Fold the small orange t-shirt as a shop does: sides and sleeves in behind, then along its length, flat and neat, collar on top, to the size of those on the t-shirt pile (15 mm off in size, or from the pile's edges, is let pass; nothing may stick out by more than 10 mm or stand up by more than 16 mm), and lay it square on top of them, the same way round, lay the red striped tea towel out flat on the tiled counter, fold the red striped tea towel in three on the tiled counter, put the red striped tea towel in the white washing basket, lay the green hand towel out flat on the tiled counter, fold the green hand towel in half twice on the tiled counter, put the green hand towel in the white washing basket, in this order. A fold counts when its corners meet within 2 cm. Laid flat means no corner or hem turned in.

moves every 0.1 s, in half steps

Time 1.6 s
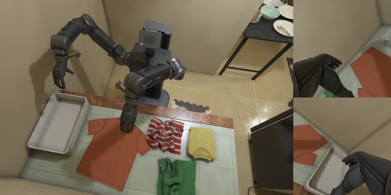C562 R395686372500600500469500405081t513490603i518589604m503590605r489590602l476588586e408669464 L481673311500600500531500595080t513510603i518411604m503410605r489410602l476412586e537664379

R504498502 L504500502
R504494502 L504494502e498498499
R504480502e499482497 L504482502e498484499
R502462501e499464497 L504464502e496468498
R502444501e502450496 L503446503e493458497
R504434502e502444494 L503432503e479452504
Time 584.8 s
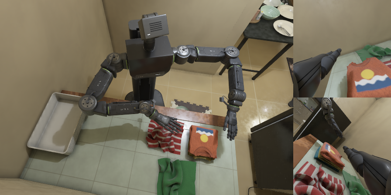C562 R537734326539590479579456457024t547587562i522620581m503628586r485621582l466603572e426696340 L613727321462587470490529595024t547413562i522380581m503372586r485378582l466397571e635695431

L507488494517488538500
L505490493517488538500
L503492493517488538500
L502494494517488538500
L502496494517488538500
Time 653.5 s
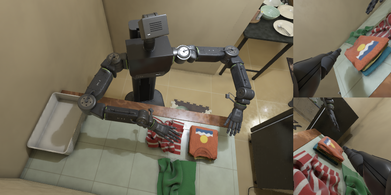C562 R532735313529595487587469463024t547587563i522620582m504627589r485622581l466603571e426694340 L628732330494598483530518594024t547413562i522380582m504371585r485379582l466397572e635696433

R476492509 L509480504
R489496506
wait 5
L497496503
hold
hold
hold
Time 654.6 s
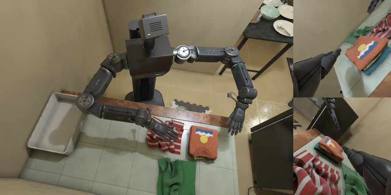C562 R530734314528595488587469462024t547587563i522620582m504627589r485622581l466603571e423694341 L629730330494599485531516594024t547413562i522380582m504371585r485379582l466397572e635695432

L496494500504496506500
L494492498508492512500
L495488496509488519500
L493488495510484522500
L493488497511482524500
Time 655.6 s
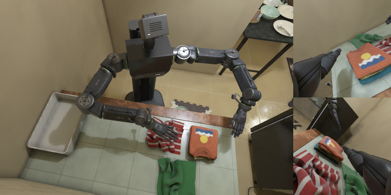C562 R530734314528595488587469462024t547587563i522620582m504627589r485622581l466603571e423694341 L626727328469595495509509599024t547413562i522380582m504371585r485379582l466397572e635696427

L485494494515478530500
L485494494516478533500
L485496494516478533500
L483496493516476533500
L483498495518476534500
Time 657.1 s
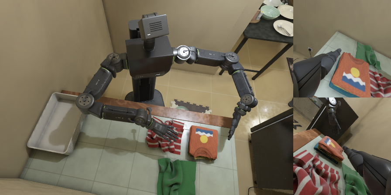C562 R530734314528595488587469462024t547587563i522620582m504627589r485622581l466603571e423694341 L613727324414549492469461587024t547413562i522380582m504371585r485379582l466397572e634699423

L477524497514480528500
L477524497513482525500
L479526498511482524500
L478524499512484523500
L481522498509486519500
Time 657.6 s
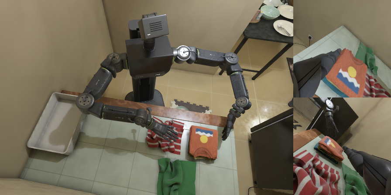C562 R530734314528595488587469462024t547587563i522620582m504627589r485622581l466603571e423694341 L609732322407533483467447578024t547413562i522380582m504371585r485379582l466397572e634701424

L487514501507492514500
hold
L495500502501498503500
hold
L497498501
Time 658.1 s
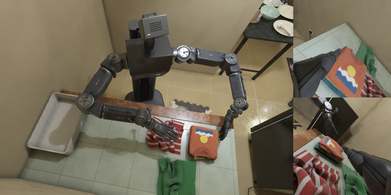C562 R530734314528595488587469462024t547587563i522620582m504627589r485622581l466603571e423694341 L607734322406528481467442575024t547413562i522380582m504371585r485379582l466397572e634701424

hold
L497498501
L492498503
L489498504
L488498503
L488498503
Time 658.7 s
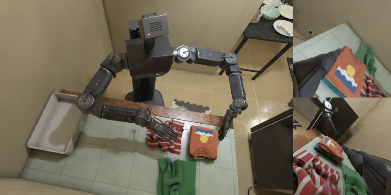C562 R530734314528595488587469462024t547587563i522620582m504627589r485622581l466603571e423694341 L606734322406528481467442575024t547413562i522380582m504371585r485379582l466397572e634701424

L486498503e501494498
L486498503
L488498503
L488498503
L487498505
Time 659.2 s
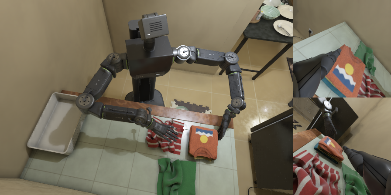C562 R530734314528595488587469462024t547587563i522620582m504627589r485622581l466603571e423694341 L604734323406528481467442575024t547413562i522380582m504371585r485379582l466397572e634700424

L487498505
L488498503
L488498503
L486498503
L485498504
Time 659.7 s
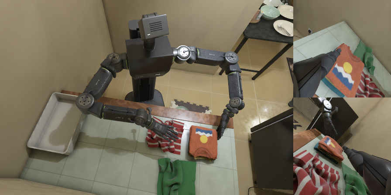C562 R530734314528595488587469462024t547587563i522620582m504627589r485622581l466603571e423694341 L601734323406528481467442575024t547413562i522380582m504371585r485379582l466396572e635700425

L486498503
L488498503
L488498503
L488498503
hold
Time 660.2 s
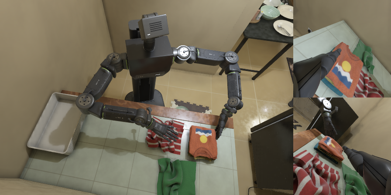C562 R530734314528595488587469462024t547587563i522620582m504627589r485622581l466603571e423694341 L599734323406528481467442575024t547413562i522380582m504371585r485379582l466396572e635700425

hold
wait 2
L501498503
L504498502
L504498500
L504500500
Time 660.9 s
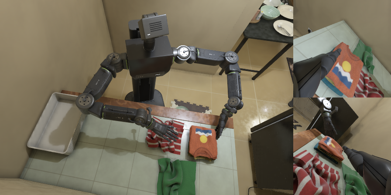C562 R530734314528595488587469462024t547587563i522620582m504627589r485622581l466603571e423694341 L600734323406528481467442575024t547413562i522380582m504371585r485379582l466396572e635700425

L504500500
L506498501
L506498501
hold
L502498501
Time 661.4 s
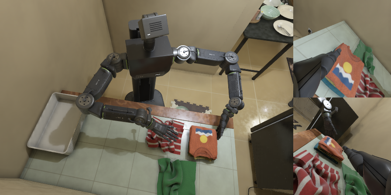C562 R530734314528595488587469462024t547587563i522620582m504627589r485622581l466603571e423694341 L601734323406528481467442575024t547413562i522380582m504371585r485379582l466396572e635700425

hold
L499498502
hold
hold
R515500506
R534502508499498497500
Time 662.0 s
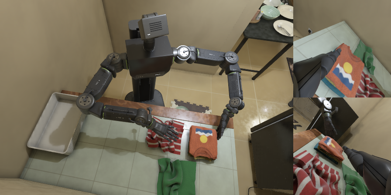C562 R530734314528595488587469462024t547587563i522620582m504627589r485622581l466603571e424694341 L602734323406528481467442575024t547413562i522380582m504371585r485379582l466396572e635700425

R552506511e545506482
R560508513500496496500
R566510513498496495500
R571510513498494495500
R574512514498494495500
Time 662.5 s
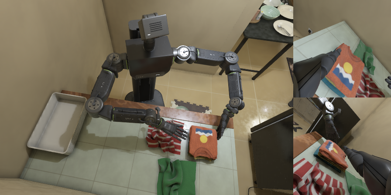C562 R545736316531594488588467465024t547587563i522620582m504627589r485622581l466603571e435697337 L602734323406528481467442575024t547413562i522380582m504371585r485379582l466396572e635701425

R578514516498494495500
R582516518497494492500
R582516516497494492500
R582518516497494492500e578524496
R583520514496494494500
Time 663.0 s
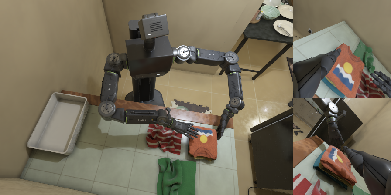C562 R563740319535593488588463470024t547587563i522620582m504627589r485622581l466603571e450702335 L602734323406528481467442575024t547413562i522380582m504371585r485379582l466396572e635700425

R584522517496494494500
R584520517497494492500
R582522516499494493500
R579522514499494493500
R567526511497494492500
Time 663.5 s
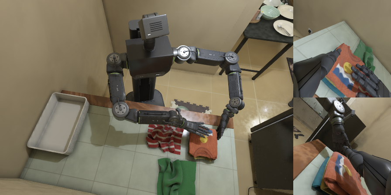C562 R581745322540591489587459475024t547587563i522620582m504627589r485622581l466603571e467707337 L602734323406528481467442575024t547413562i522380582m504371585r485379582l466396572e635700425

R553528508
R538536503498496495500
R524540499
R513530499
R504516500
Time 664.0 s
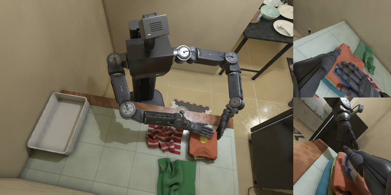C562 R589752322542590490587456477024t547587563i522620582m504627589r485622581l466603571e476711340 L602734323406528481467442575024t547413562i522380582m504371585r485379582l466396572e635700425

hold
hold
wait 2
R497502503
R498506504
R499508502
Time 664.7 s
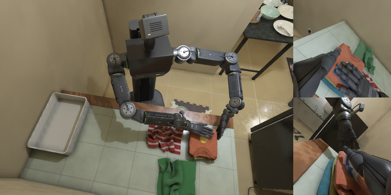C562 R589753322542590489587456477024t547587563i522620582m504627589r485622581l466603571e476713340 L602734323406528481467442575024t547413562i522380582m504371585r485379582l466396572e635700425

R499508502
R497510501
R497510503
R497510503
R497510503
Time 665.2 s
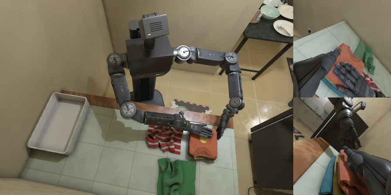C562 R589755322542590489587456477024t547587563i522620582m504627589r485622581l466603571e476714341 L602734323406528481467442575024t547413562i522380582m504371585r485379582l466396572e635700425

R497510501
R497510501
R499508502497502501500
R498510504e503520508
R498510504e503520508
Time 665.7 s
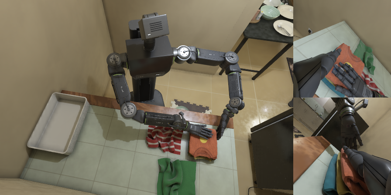C562 R589758322542590488587456477024t547587563i522620582m504627589r485622581l466603571e476716341 L602734323406528481467442575024t547413562i522380582m504371585r485379582l466396572e635700425

R497510503
R497510501
R497510501
Rm500503496
Rm500503495
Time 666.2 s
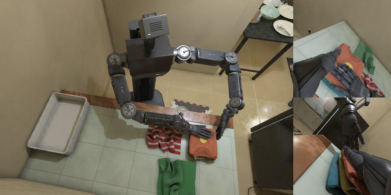C562 R589760322542590488587456477024t547587563i522621581m504627588r485622581l466603571e476719342 L602734323406528481467442575024t547413562i522380582m504371585r485379582l466396572e635700425

Ri501500500m500503495r500500501
hold
Rm499503495
Rm499503495
Rm499503494
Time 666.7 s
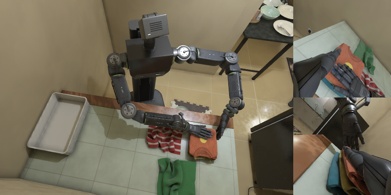C562 R589760322542590488587456477025t547587563i522621581m504630585r485622582l466603571e476719342 L602734323406528481467442575024t547413562i522380582m504371585r485379582l466396572e635700425

Rm500503493
Rm500504492
Ri500499501m500500499
Rm500498503
Rm500498504r500499501
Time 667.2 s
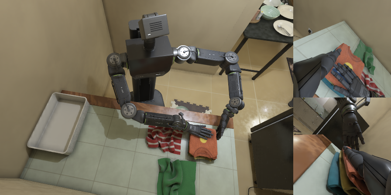C562 R589760322542590488587456477026t547587563i523621581m503632581r485622582l466603571e476719342 L602734323406528481467442575024t547413562i522380582m504371585r485379582l466396572e635700425

Rm500498504
Rm500498503
Rr500499500
hold
hold
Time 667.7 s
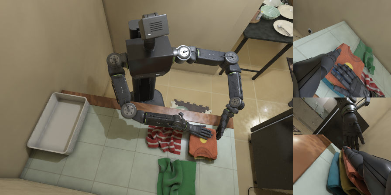C562 R589760322542590488587456477025t547587563i523620581m503629585r485621582l466603571e477719342 L602734323406528481467442575024t547413562i522380582m504371585r485379582l466396572e635700425

hold
R497500503r500499501
R497502503
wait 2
Rr500499502
Rm500499501
R497502501r500500501
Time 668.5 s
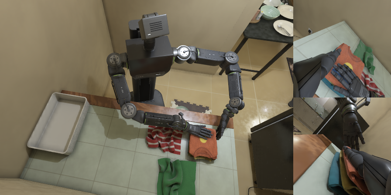C562 R589761322542590488587456477025t547587563i522621581m503629585r485621582l466603571e476719342 L602734323406528481467442575024t547413562i522380582m504371585r485379582l466396572e635700425

hold
hold
R498500504
Ri500499502
R498502504m501499502
hold
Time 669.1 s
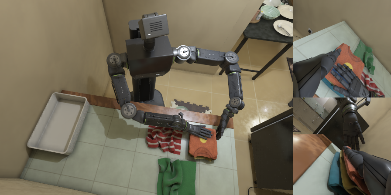C562 R589761322542590488587456477025t547587563i522621581m503629585r485622582l466603571e476720342 L602734323406528481467442575024t547413562i522380582m504371585r485379582l466396572e635700425

hold
Ri501498501r500499500
R497498501t499500500m500499501 L502498501
R497486501i501499500 L520496498
R497472503 L539492495
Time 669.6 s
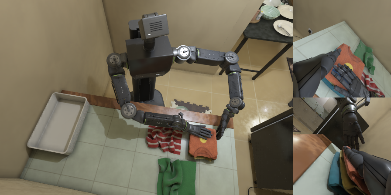C562 R589761322542590488587456477025t546587563i523620581m504629586r485621582l466603571e476719342 L602734323406528481467442575024t547413562i522380582m504371585r485379582l466396572e635700425

R498460504 L545488496497504492500
R498454504t501500500 L539484499493508486500
R497454503i499501500m500500499 L533480505489514480500
R495456502 L527478509487516475500
R489462500501502503500 L525476513486518472500
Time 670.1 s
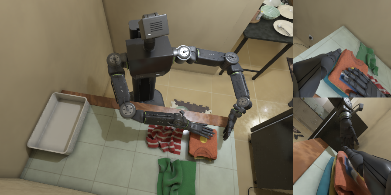C562 R588752322542590488587456477025t547587563i522621581m504628586r485621582l466603571e475715340 L612731323408537485467449580024t547413562i522380582m504371585r485379582l466396572e634700424

R482466501503504503500 L522474514486520472500
R468470497502504505500 L522474516484520471500
R457472499502504505500 L519478517485520470500
R445474496502504505500 L515480515484522467500
R436476497502506505500e445478485 L514484513484522467500
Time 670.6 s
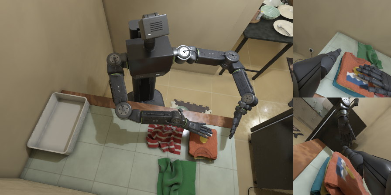C562 R582746321539591488588460473025t547587563i522621581m504628585r485621582l466603571e469711338 L617727326417555493470466589024t547413562i522380582m504371585r485379582l466396572e635698425

R428476495502506505500 L513490510484522467500
R422478495502506505500 L511494509484522467500
R417478495504504506500 L511494509482524466500
R417478495504504506500 L511494509482524466500
R422478495503506508500 L511494509482524466500
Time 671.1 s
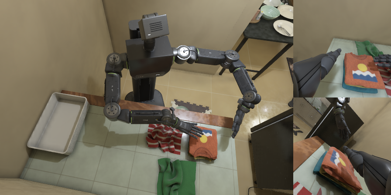C562 R566741320535593488588463469025t547587563i522621581m504628585r485621582l466603571e455707336 L620726328432573498480484597024t547413562i522380582m504371585r485379582l466396572e635698426

R425478496503508508500 L509496508483524464500
R430478496503510508500 L509496508483524464500
R434476496503510508500 L510496507482522466500
R436478497503510508500e453472504 L508496506484522467500
R436478497503512508500e452474506 L508496508484522467500
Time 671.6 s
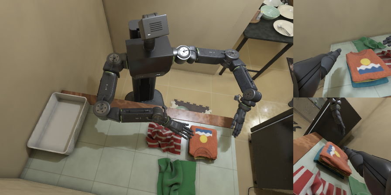C562 R551737319529595488587468462025t547587563i522621581m504628585r485621582l466603571e443702336 L624726329452587497495500600024t547413562i522380582m504371585r485379582l466396572e635697427

R438480497504512506500e451474507 L506496507484522467500
R440480498504512506500e457480508 L504496506483522469500
R442482499504512506500e459478509 L502496505485520470500
R444482500504510506500e461480509 L501498507487520470500
R444482498503510508500e463482510 L501496507486520472500e502496510
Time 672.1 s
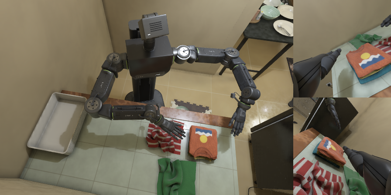C562 R539733318524596488585473454025t547587563i522621581m504628585r485621582l466603571e433698338 L626726330472596493512511599024t547413562i522380582m504371585r485379582l466396572e635696429

R446484499504510506500e465484511 L499498506485520474500
R450484500504510506500e467486512 L498498504487518475500
R452488501504508506500 L497498503489516476500
R456486501502508505500 L497496503488514477500
R461488499502508505500 L497498503489512480500
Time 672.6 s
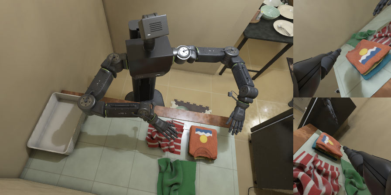C562 R529730317519597489583478448025t547587563i522621581m504628585r485621582l466603571e425695340 L626726330488598487526516595024t547413562i522380582m504371585r485379582l466396572e635696432

R473492502 L497498503493510486500
R485496500
hold
L497500501500500500500
hold
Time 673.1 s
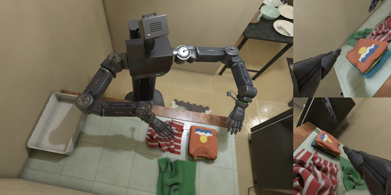C562 R525729317517598489581480446025t547587563i522621581m504628585r485621582l466603571e423694341 L627726330494598483532518593024t547413562i522380582m504371585r485379582l466396572e635695432

L497498503
Lt503502501i500501501m500501501
Lt516516510i498508508m500506506r500501502
Lt518540525i497518516m500518514r502509509l502503503
Lt499563537i496525519m500526516r503516513l505508508
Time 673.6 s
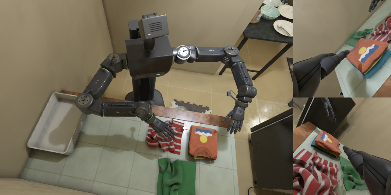C562 R525729317517598489581480446025t547587563i522621581m504628585r485621582l466603571e423694341 L626726330494598483532518593032t561428573i521388590m504379593r486381585l467397573e635695432

Lt463575532i497518512m500531512r504527516l507509509
Lt451560517i498514507m500521506l507509509
Lt466536502m500511502r501513506l505507506
Lt485516497i500503501r500505502l502503503
Lt492506498l501503502
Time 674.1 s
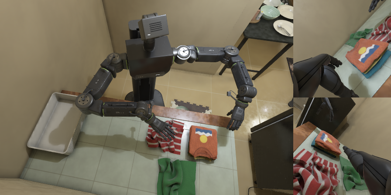C562 R525729317517598489581480446025t547587563i522621581m504628585r485621582l466603571e423694341 L626726330494598483532518593080t517510604i518413605m504410605r489409602l475410584e635695432

Rt502499501i500499501m500500501
Rt515484509i499492508m500495505r500499502
Rt518460525i497481516m500482514r501492508l502497504 Lt499500500
Rt500437536i496474519m499474516r503482514l505493508 Ll500498499
Rt463425533i497481512m499470512r504478515l508487512
